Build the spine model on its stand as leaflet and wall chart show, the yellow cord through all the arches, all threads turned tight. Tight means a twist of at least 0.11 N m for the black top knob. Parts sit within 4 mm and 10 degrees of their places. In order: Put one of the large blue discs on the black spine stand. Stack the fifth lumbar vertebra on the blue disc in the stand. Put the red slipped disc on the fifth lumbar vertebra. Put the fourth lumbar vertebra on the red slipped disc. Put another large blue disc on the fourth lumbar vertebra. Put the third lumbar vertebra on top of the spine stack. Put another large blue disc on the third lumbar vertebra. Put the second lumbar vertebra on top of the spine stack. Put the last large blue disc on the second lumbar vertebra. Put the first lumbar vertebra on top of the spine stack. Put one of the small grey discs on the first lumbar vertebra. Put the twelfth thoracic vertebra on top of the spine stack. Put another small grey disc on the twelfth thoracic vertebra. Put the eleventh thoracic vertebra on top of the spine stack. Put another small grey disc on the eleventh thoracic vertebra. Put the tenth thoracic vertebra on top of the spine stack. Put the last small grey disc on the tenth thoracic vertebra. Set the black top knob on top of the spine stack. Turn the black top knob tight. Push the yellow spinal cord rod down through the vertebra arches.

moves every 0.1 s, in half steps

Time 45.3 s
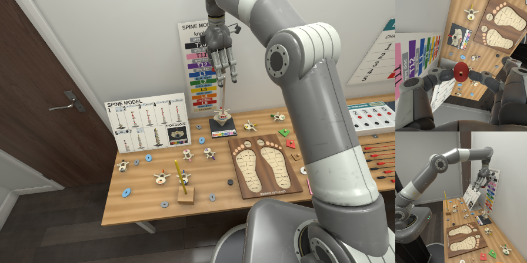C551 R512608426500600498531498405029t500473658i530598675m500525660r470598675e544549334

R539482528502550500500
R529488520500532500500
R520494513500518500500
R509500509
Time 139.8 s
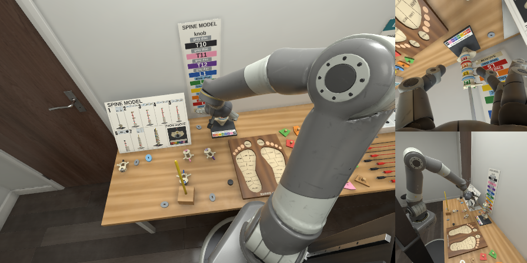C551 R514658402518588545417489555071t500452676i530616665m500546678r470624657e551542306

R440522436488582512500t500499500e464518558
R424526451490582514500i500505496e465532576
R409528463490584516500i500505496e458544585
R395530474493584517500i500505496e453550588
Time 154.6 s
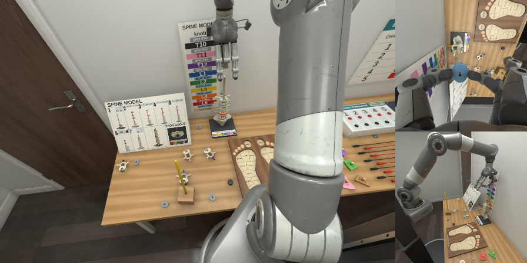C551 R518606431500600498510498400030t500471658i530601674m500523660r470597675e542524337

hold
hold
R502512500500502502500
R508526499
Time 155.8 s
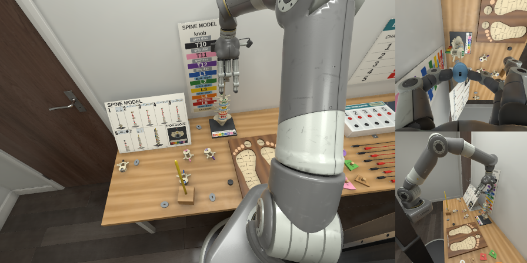C551 R520622431497600499507500400030t500471658i530601674m500523660r470597675e545526339

hold
hold
R500508498
R500520498500500502500
R500528500499502508500
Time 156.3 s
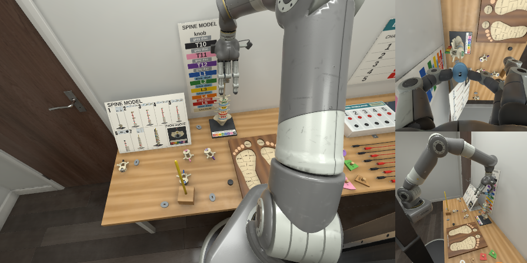C551 R520623430497600499507500400029t500471658i530601674m500523660r470597675e545526339

R502532502501502518500
R502538500499500531500
R502544498498498539500e575532513
R502548500499500545500
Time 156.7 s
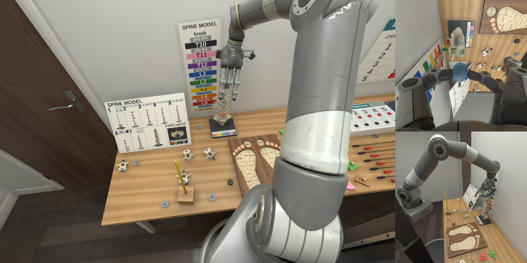C551 R519632430477597498507500400028t500471658i530601674m500522660r470597675e555530341

R502546500497500547500t500504499i500499500m500494498
R500546500496500543500i500500499r500502499
R500546500498500537500
R498544498500500524500t500503500r500503498
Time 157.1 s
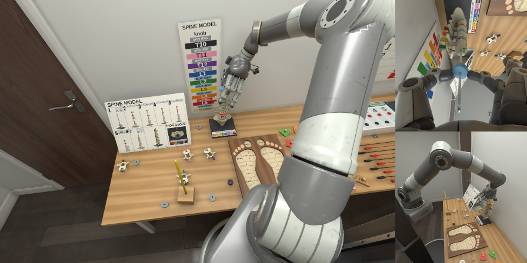C551 R519640430451587497506500400028t500472657i530600674m500523660r470598675e571541344

R498542498500500514500
R498548498
R498554498
R498548498e510528513
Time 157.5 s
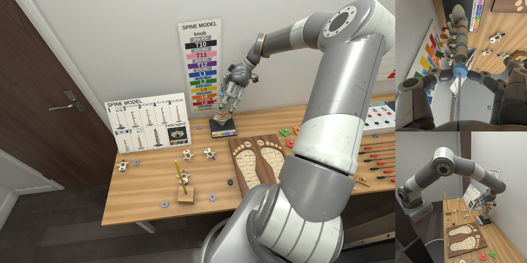C551 R519650430443582497506501400028t500472657i530601673m500523660r470600673e574547346

R496532499
R498518498i500498501r500499501
hold
Ri500497502r500498501
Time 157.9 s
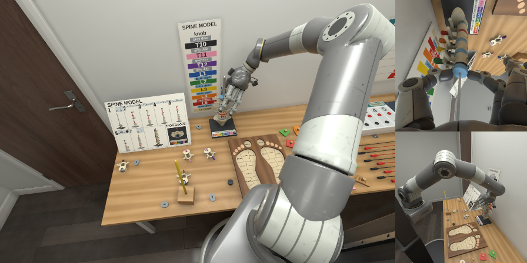C551 R519653430443582497506501400028t500472657i530599674m500523660r470600674e576549347

hold
Rt500502500i500499501m500495498
R498508500t500501500i500500499m500498499r500501500
R496510501t500499500i500501499m500501500
Rt500497500m500502500
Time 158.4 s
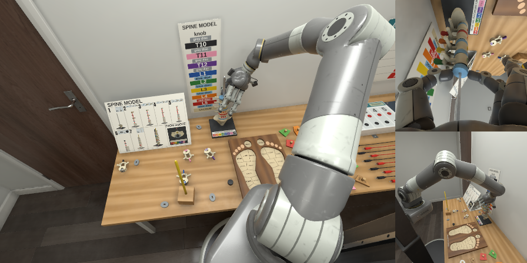C551 R519654431443582497506501400029t500471657i530599674m500524660r470600674e576550347

Rt500496500m500503500
Rt500495501m500504500
Rt500495501i500512493m500508500r500512493
Rt500497501i500519489m500506500r500516490
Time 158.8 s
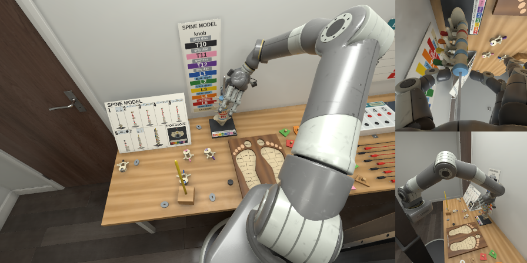C551 R519654431443582497506501400040t500466658i530605671m500530660r470605671e575550348

Ri500519488r500516489
R502498500t500496502i500513490m500506504r500514489
R512490500t500493509i500507494m500514516r500510492
R527480502t500488517i500505496m500509515
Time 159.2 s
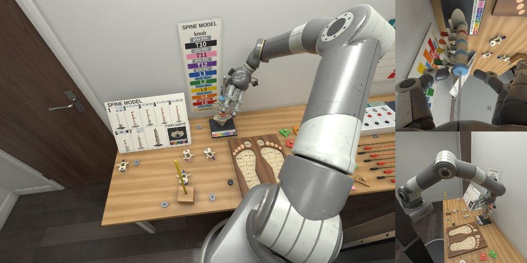C551 R520653431443582497506500400057t500461663i530622659m500542671r470622659e576550347

R549458503t500490515i500503497r500504497
R563436505500498498500m500503504
R553414504499494494500t500498503e499472482
R527398504498490490500t500499500i500503497m500503502e482466487
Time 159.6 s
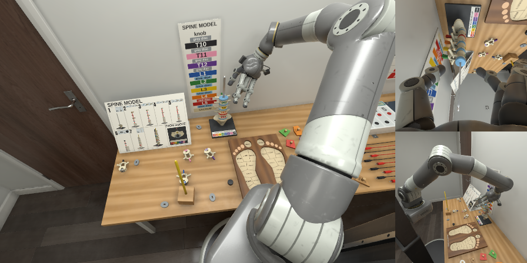C551 R532638432446584495509500400072t500451677i530619662m500546677r470625657e577545343

R486390504498484486500t500501499i500503497e455460495
R451390499499478482500t500500499i500503497e434460502
R420398494501474478500e420462506
R401408491501470478500i500503497
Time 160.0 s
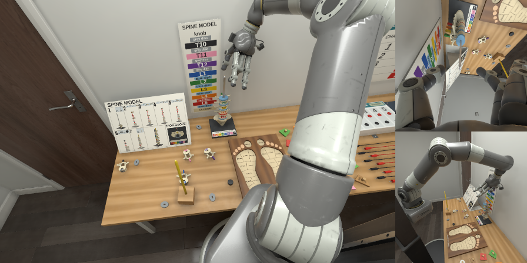C551 R523617431457590489522499403072t500452676i530618663m500547678r470625657e565536342

R392420484503464477500i500503497
R388430479504458475500
R384438467506450473500
R380448458508442474500e407486498
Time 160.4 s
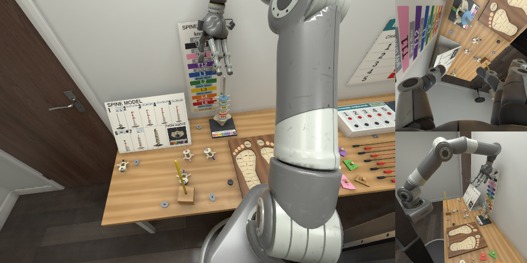C551 R497600425482597482556495417072t500451675i530616665m500547678r470625657e544531344

R383462449513432476500i500506495e417482486
R390472442515426479500e425474475
R397478435516420483500e442468464
R406486429516418487500i500505496e459464458
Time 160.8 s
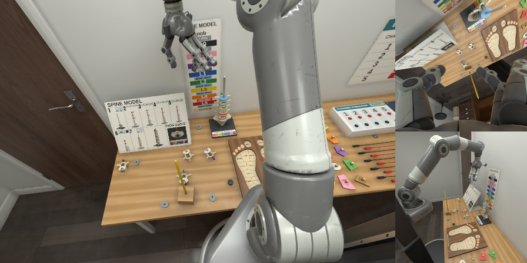C551 R474594412505599491591492460072t500451675i530618663m500547678r470625657e529526339

R418496429515416492500i500505496e477462455
R429506430513414494500i500505496e491464455
R439520430512412498500i500504496e506466459
R451534433510412500500e518468461
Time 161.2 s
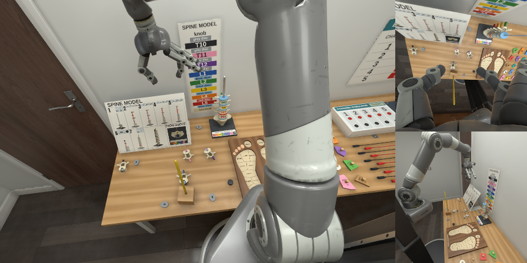C551 R459597397510599507596489525072t500451675i530623658m500547678r470625657e526518329

R462546435509412503500e525474466
R470558438507412505500e533480475
R477568441505412505500e536486484
R483576442503412506500e540496496
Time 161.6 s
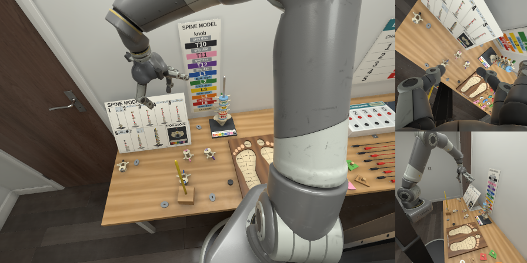C551 R453609385501599515565488575072t500451675i530624657m500547678r470625657e532513323

R487584443503412508500e542506510
R492590445501412508500e546518525
R496594446501412508500e545530542
R496598448499412508500e545544556
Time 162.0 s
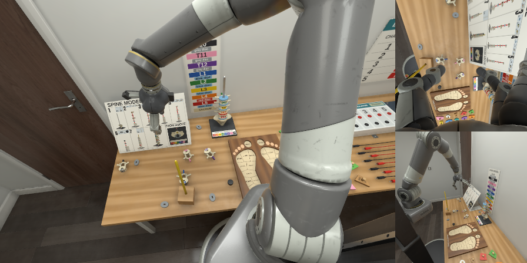C551 R450631371486598512495487599072t500451675i530624657m500547678r470625657e541516328

R498602448497412509500e540560567
R500606449497412507500e535574574
R502610449497412507500e526586579
R502612449495412507500e516594578
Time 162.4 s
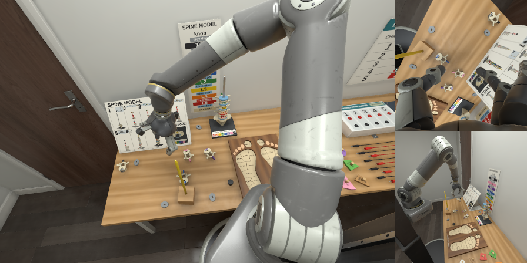C551 R450651361478598499440487579072t500451675i530624657m500547678r470625657e547532344

R504612449495412505500e505600574
R505612451495414505500
R506602457496424503500
R506592463496434501500
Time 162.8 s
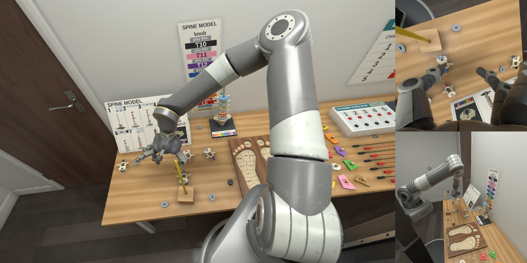C551 R451678349483596480403487521072t500451675i530624657m500547678r470625657e546553358

R505574469498448500500
R505560477498462500500e479550521
R504540485500476500500
R503526493500486500500
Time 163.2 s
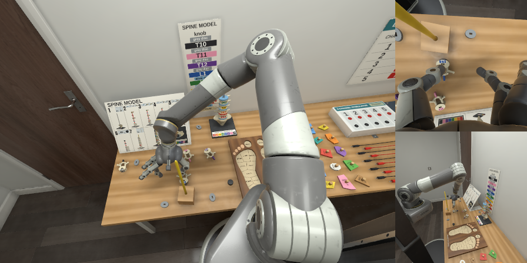C551 R452689344488596475401487497072t500451675i530624657m500547678r470625657e540564363

R499512496
hold
hold
hold
R500508500
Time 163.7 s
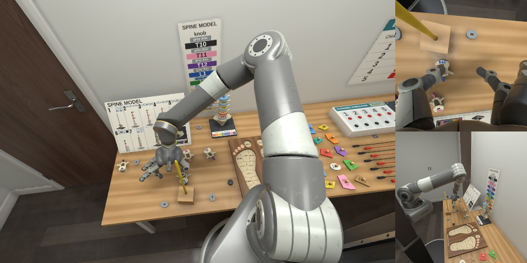C551 R452691344489596475401487494072t500451675i530624657m500547678r470625657e539565364

R498520500
R498532498
R498540498
R500538500
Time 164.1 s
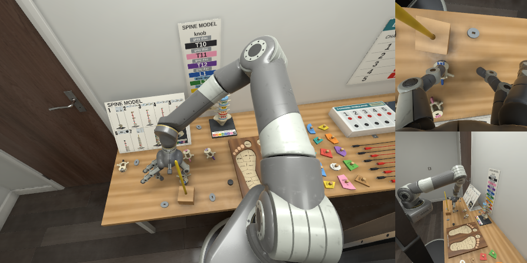C551 R452696344489596475401487494072t500451675i530624657m500547678r470625657e537569365

R500530500
R500520500e499516504
R498512500e503514504
R494504501e498508502
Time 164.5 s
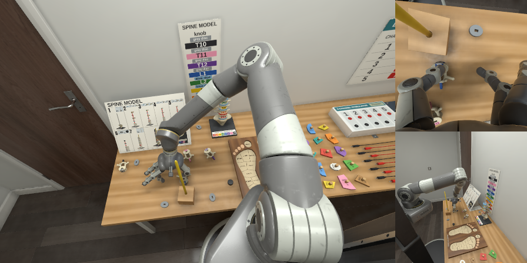C551 R452702344489596475401487494072t500451675i530624657m500547678r470625657e536573366

R486504504t500500501e490506502
R471502508
R457502513
R451504513
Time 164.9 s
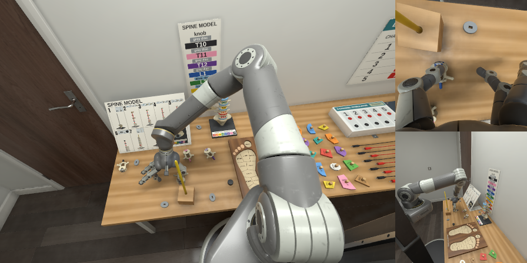C551 R446702345489596475401488494073t500450676i530624657m500547678r470625657e531574366

R455504513
R467504509t500502500
R477504506
Rt500503500
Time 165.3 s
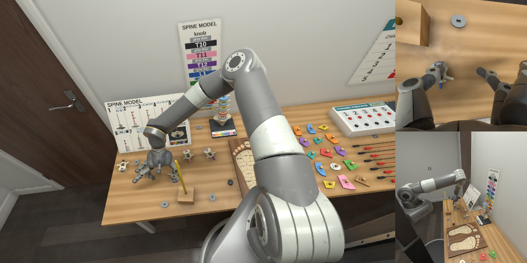C551 R439702347490596475401488494073t500450676i530624657m500547678r470625657e525576366

hold
hold
hold
R498490502t500506494m500496494
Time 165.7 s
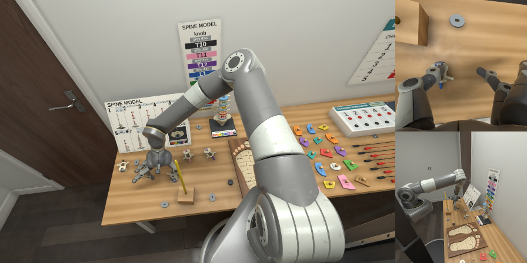C551 R439702347490596475401488494073t500451676i530624657m500547678r470625657e525576366

R500474502t500506493m500495493
R504452499502500502500t500504493m500496493e519470495
R508440499504500499500t500503492m500496492
R516452500510498497500t500503493m500496493
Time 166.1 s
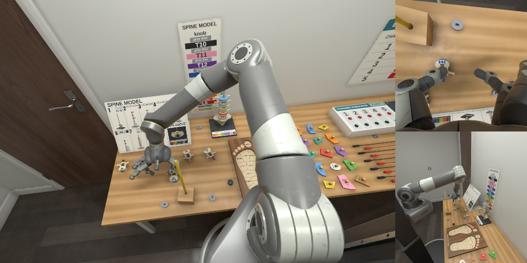C551 R440691348489597478401488494057t500458667i530624657m500539668r470625657e528570365

R524474498515498494500t500503494m500497494
R536488497521498491500t500502496
R542494498525498490500t500499504i500499501m500497500r500499501
R538504498521498491500t500498503i500501500m500500499r500499500
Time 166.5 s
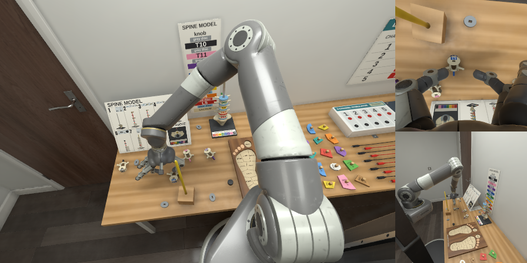C551 R447689348495600491401494491052t500461662i530624657m500536664r470625657e526557360

R526518498515500494500t500500501m500499499
R514540500510500497500t500502499i500497503m500497498r500499501e476512502
R508554499506500497500t500501497i500499500m500501500r500503497e475532510
R502548500r500504497
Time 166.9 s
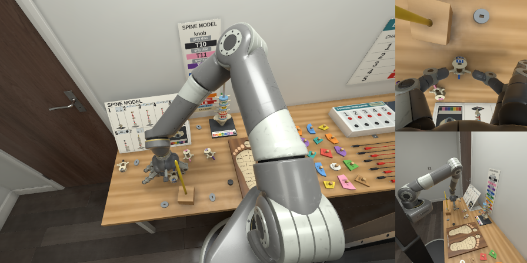C551 R451697348498600499400498491050t500461663i530622659m500534663r470621660e521558360

R500530500i500503497r500504496
R502512500i500503497
Ri500503497r500502498
R500500500i500503497
Ri500503497
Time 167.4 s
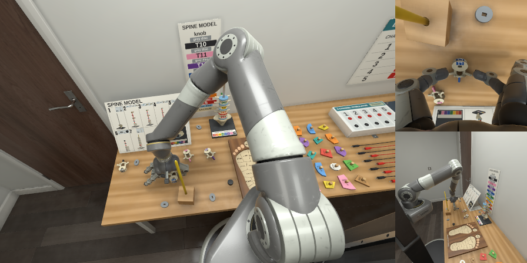C551 R451701348498600500400498491052t500461661i530619662m500536663r470625657e519560360

Ri500503497
hold
R500506500i500506494
R500520502
R502536502
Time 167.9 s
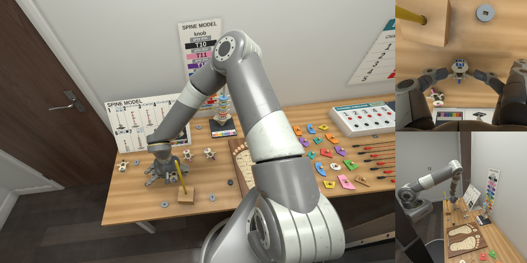C551 R451704348498600500400498491052t500461661i530619662m500536663r470625657e519561361

R502546500
R502542500
R500528500
R500514500
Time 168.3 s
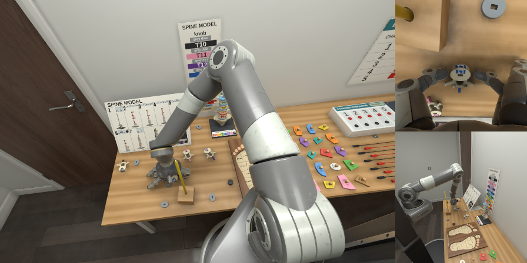C551 R451712348498600500400498491052t500461661i530619662m500536663r470625657e516567362

hold
R500502500
R500500500e507504503
hold
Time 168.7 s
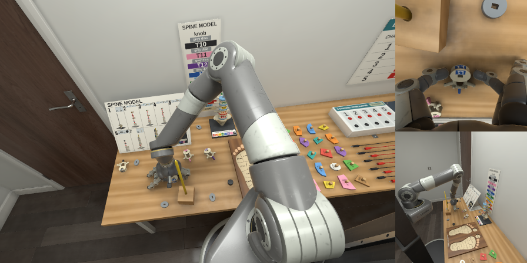C551 R451712348498600500400498491052t500461661i530619662m500536663r470625657e516568362

hold
R500502500t500509497m500492497
R500504500t500512497m500488497
R500504500t500511497
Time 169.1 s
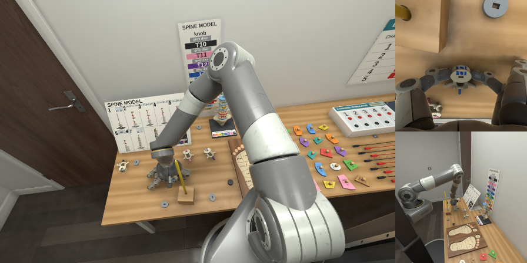C551 R451713348498600500400498491041t500467660i530619662m500531661r470625657e516569363

R500504500t500499500m500498499
Rt500496500i500505496m500495497r500498502
Rt500499500i500501499m500491496r500493506
R500500500t500503500i500496503m500489496r500493506
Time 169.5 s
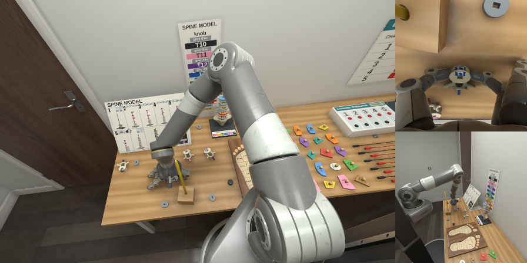C551 R451713348498600500400498491039t500465659i530619662m500527659r470621660e516569363

Rt500504499i500492506m500492497r500492506
Rt500506497i500493505m500492498r500492506
Rt500506496i500497502r500492506
Ri500498501r500492505
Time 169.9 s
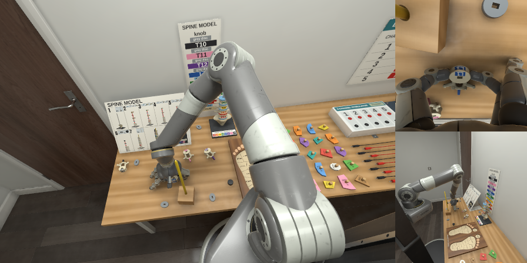C551 R451713348498600500400498491038t500466659i530610669m500527660r470613666e516569363

Rr500492505
Ri500499501m500491497r500492505
Rr500492505
R502500500r500492505
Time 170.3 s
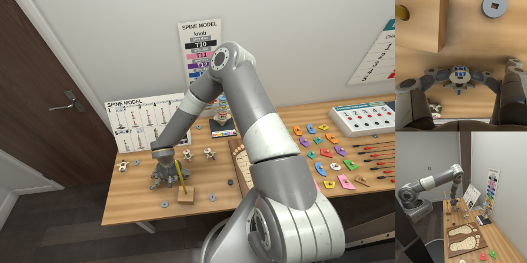C551 R451713348497600500400497491038t500466658i530608670m500527660r470606671e516569363

R503490506
R502474514
R503446532
R506424550500498498500e541452492
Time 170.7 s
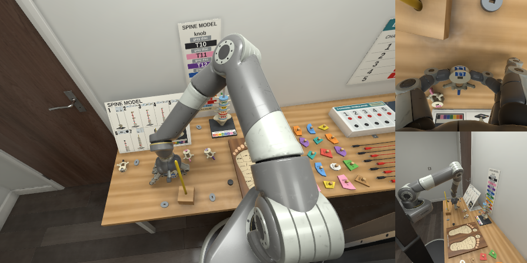C551 R452704353498600500400498491038t500466658i530608671m500527660r470600675e519564362

R510408567500496498500e555448490
R514402579e556448485
R515398585500498500500e554450482
R517398584500498500500e550456480
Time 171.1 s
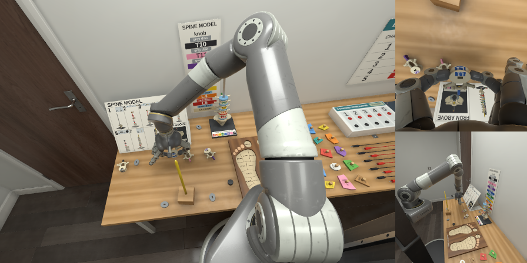C551 R455682370498600500401498488038t500466658i530608671m500527660r470600675e531553359

R519398584500496500500e543460479
R523400584e537464480
R528398581500498498500e533466479
R532396576500498498500e531466477
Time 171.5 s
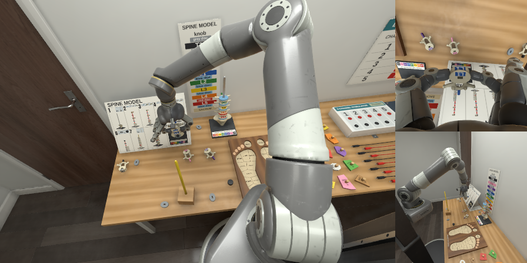C551 R460660388498600500401498486038t500466658i530608671m500527660r470600675e540544354

R537396573e529466475
R543396572e525468476
R547396570e521472477
R551398567
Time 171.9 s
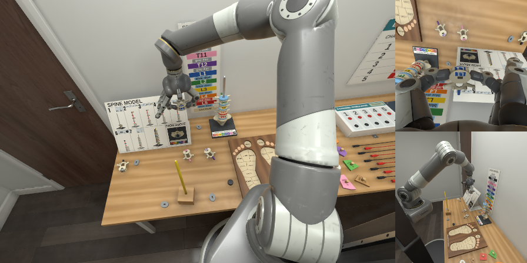C551 R470637403498600500401498485038t500466658i530608671m500527660r470600675e547537348

R554398563
R558398560
R565398555500504498500e511480482
R570400550
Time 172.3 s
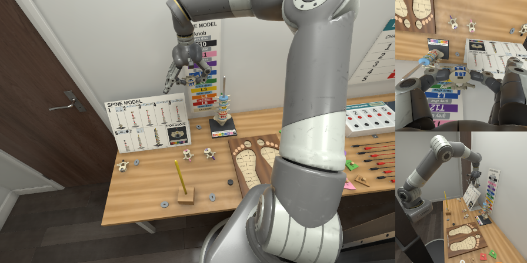C551 R481617414498600500401498486038t500466658i530608671m500527660r470600675e550531343

R575402543500504498500
R579402539
R578402535500504500500
R582404534e503490491
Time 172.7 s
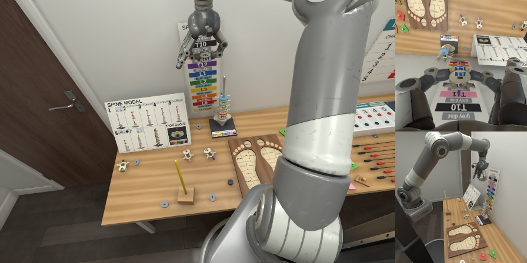C551 R498595423497600500401497488038t500466658i530608671m500527660r470600675e552527338

R582406534500502498500e496498499
R576410533e485502506
R561424529500504498500e478508513
R546440525e474514518
